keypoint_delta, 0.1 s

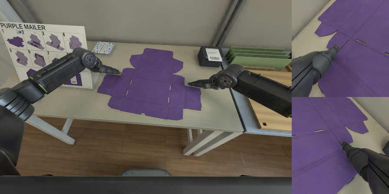R 262 530 374, -9 97 -24, -22 21 95, 21, tips 47 87 62, 22 118 84, 4 124 92, -15 121 82, -34 105 70. L -196 529 465, 2 97 -25, -44 -21 -87, 24, tips 47 -87 62, 22 -118 85, 3 -129 85, -15 -122 82, -33 -104 71. Base. Head 0 55. Camera 1373, 0 83 56, 100 0 0

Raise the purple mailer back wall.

R500514500502499496500500504t501500500i500502497m500505494r500500500l500500500 L500515500499499496503500504t500500500i500498497m500500500r500500500l500500500 B500500500
